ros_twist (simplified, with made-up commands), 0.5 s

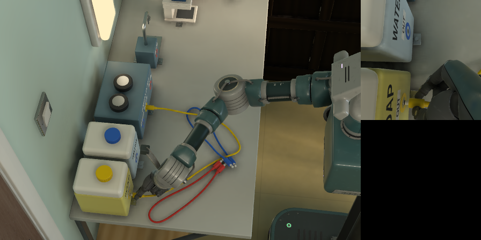R 644 96 54, 64 41 -65, -16 -76 -63, 3, tips 11 33 124, 16 57 126, 7 45 63, -11 43 56, -22 42 51. Base. Camera 333 853 1736, 11 -52 -85, -99 -14 -4

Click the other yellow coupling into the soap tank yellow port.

twist: {linear: {x: 0.011, y: 0.002, z: 0.007}, angular: {x: 0.00, y: 0.00, z: 0.00}}
gripper: {position: 0.000}
thumb: {thumb_x: 0.005, thumb_y: 0.028, thumb_z: -0.020}
index: {index_x: 0.006, index_y: -0.027, index_z: -0.022}
middle: {middle_x: 0.000, middle_y: 0.000, middle_z: 0.000}
ring: {ring_x: 0.000, ring_y: 0.000, ring_z: 0.000}
little: {little_x: 0.000, little_y: 0.000, little_z: 0.000}
cmd_vel: {linear: {x: 0.000, y: 0.000}, angular: {z: -0.002}}
